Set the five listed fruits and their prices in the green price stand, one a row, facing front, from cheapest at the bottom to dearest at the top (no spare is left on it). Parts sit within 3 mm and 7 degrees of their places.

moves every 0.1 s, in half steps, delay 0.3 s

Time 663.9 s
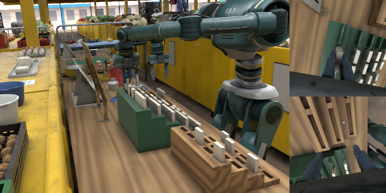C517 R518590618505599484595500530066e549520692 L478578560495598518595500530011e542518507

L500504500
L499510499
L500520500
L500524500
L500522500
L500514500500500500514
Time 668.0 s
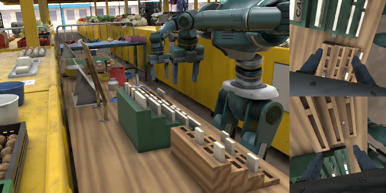C517 R518590618505599484595500530066e549520692 L534564494495598518595500530066e598511440

hold
hold
hold
hold
hold
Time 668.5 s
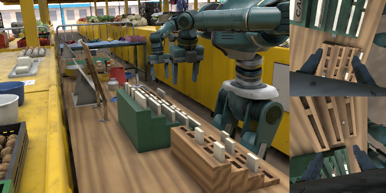C517 R518590618505599484595500530066e549520692 L534564494495598518595500530066e598511440

done
